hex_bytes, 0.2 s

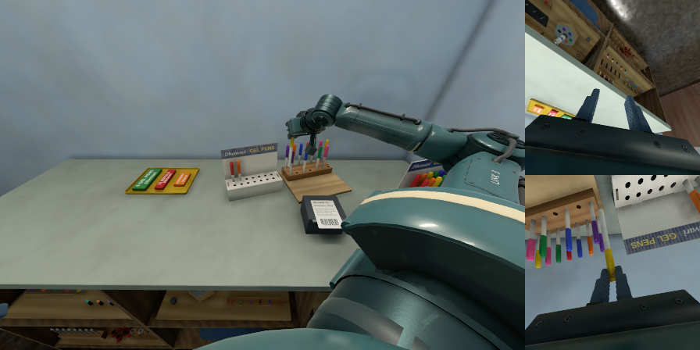R 111 256 606, -24 62 74, -95 -1 -30, 12. L -468 356 90, -22 90 37, -86 0 -50, 46. Base. Head -40 36. Camera 494, 0 58 81, 100 0 0

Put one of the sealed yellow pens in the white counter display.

7F7A17833800800800EB080080080080080080095D800800800800800
